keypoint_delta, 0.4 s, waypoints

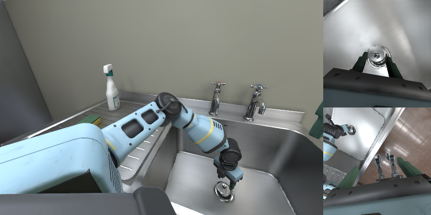R 229 87 77, 0 100 0, 42 0 -91, 110. L 303 555 386, 17 98 6, 42 -1 -91, 53. Camera 1226, 0 41 91, 100 0 0

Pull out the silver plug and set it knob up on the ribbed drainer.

R500500500 L501508499499501502498500501
